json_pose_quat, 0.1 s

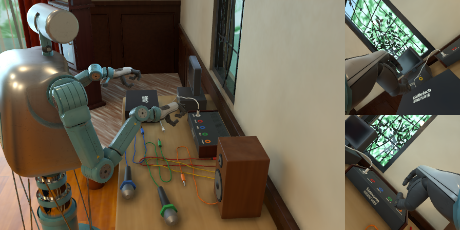R 567 -161 149, 66 -7 -75, 74 -8 67, 15, tips 17 26 106, 17 68 107, 6 43 74. L 545 233 193, 64 -17 -75, -72 19 -67, 14, tips 17 -27 106, 17 -67 108, 6 -43 74. Base. Camera -196 -1268 862, 48 75 -46, 84 -54 1
{"right": {"position": [0.567, -0.161, 0.149], "rotation": [0.267, 0.695, 0.625, 0.238], "gripper": 0.015, "thumb": [0.017, 0.026, 0.106], "index": [0.017, 0.068, 0.107], "middle": [0.006, 0.043, 0.074]}, "left": {"position": [0.545, 0.233, 0.193], "rotation": [0.218, -0.569, 0.741, -0.282], "gripper": 0.014, "thumb": [0.017, -0.027, 0.106], "index": [0.017, -0.067, 0.108], "middle": [0.006, -0.043, 0.074]}, "base": [0.000, 0.000, 0.000]}

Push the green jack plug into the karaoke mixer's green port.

{"right": {"position": [0.567, -0.162, 0.149], "rotation": [0.266, 0.694, 0.625, 0.238], "thumb": [0.018, 0.027, 0.106]}, "left": {"position": [0.545, 0.232, 0.193], "rotation": [0.219, -0.569, 0.741, -0.281], "gripper": 0.013, "index": [0.018, -0.067, 0.108]}, "base": [-0.005, 0.007, 0.071]}
